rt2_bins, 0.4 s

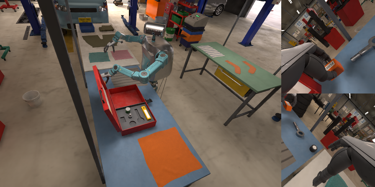R 500 -290 218, 17 5 -98, 95 26 18, 96, tips 15 -12 123, 21 106 124, 4 106 125. L 666 146 120, 20 -3 -98, -97 15 -20, 29, tips 15 -21 124, 21 -65 125, 3 -65 125. Base. Camera 795 1274 1030, -33 -65 -68, -93 37 9

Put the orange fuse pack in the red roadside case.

0 128 128 128 128 128 128 0 128 128 128 128 128 128 128 128 128 125 126 130 127 127 127 218 128 128 128 128 128 128 128 128 128 128 128 128
